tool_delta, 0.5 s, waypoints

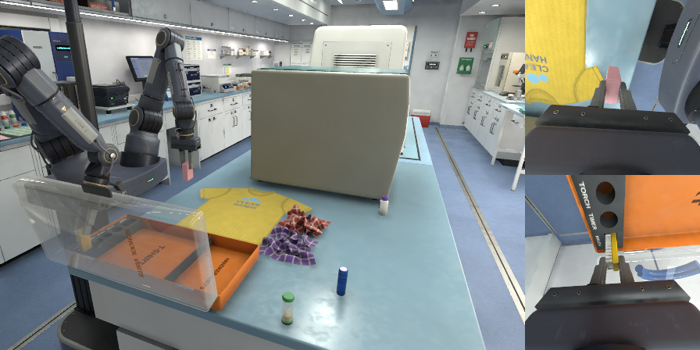R -508 478 829, -19 87 -46, 93 0 -38, 21. L -302 432 1283, 0 100 0, -96 0 29, 23. Base. Camera 579, 1 34 94, 100 -2 0

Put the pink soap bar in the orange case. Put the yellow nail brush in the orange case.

R507500511500500500496 L500500500500500500496 B500500500
